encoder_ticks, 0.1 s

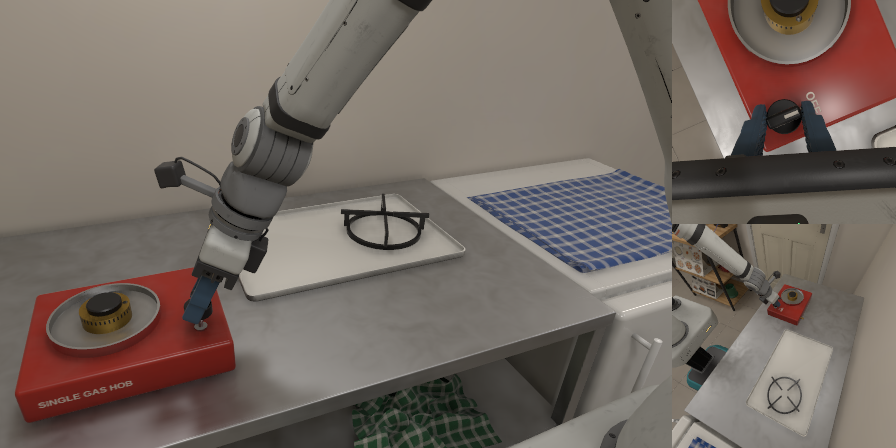R joints -36 25 118 44 20 -72, 463 363 95, 16 41 -90, 93 -36 0, 33. Torso joints 511. Camera -44 416 464, 80 -38 -47, -41 -91 3
1633,2333,3391,2553,2271,1226,33,511

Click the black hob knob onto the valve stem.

1634,2338,3395,2578,2266,1201,0,511
